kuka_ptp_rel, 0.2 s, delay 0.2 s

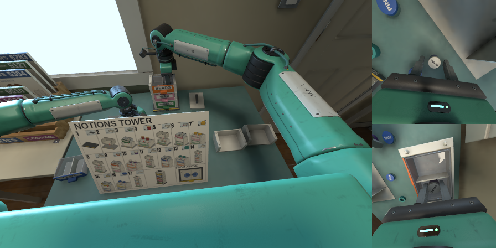R joints 88 7 -87 63 -93 91 -34, 697 22 154, 1 0 -100, 100 1 1, 29. L joints 80 45 -99 108 90 -75 102, 505 173 21, -16 -12 -98, -63 77 1, 50. Torso joints 557. Base. Head -6 54. Camera 129 -6 587, 58 -6 -81, -11 -99 0

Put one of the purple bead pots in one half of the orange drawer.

R: PTP_REL {A1 0.10, A2 0.04, A3 0.05, A4 0.03, A5 0.07, A6 0.09, A7 -0.02}
R: GRIP(24.6)
